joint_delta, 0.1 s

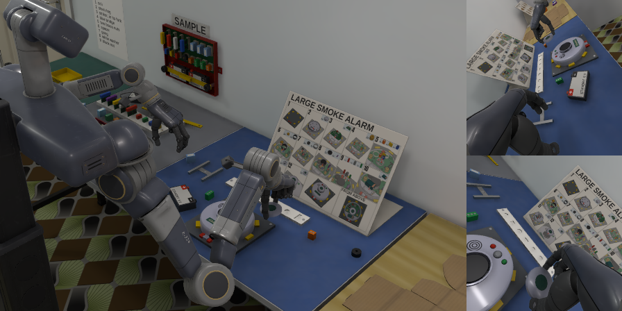R joints 71 43 -62 108 50 -84 -6, 476 -290 90, 1 0 -100, 95 32 1, 36, tips 15 9 125, 15 77 125, 7 45 63, -10 43 56, -22 42 51. L joints 50 69 -77 96 88 -72 -30, 478 121 112, 0 0 -100, -35 94 0, 60, tips 15 -9 124, 24 -84 126, 6 -85 126, -10 -40 66, -21 -39 59. Torso joints 551. Base. Camera -545 -1124 1070, 61 59 -53, 69 -73 -1

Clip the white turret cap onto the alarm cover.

R494460462593447461575485t501519498i502483497m500500500r500500500l500500500 L500500500500500500500499t500499500i500500500m500500500l500500500
